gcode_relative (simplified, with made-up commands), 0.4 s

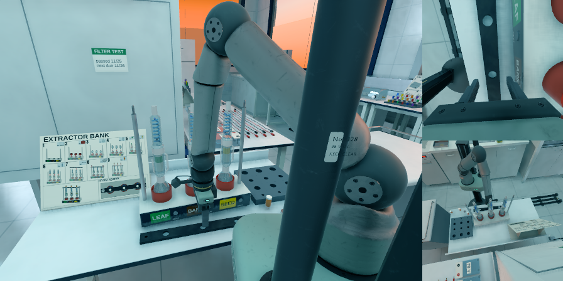R 299 295 58, 0 0 -100, 97 25 0, 62. Base. Camera -281 272 569, 93 0 -36, 0 -100 1

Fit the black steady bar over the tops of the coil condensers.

G91 G1 X0.1 Y0.2 Z-38.8 A0.0 B-0.1 C-0.5 S62.4
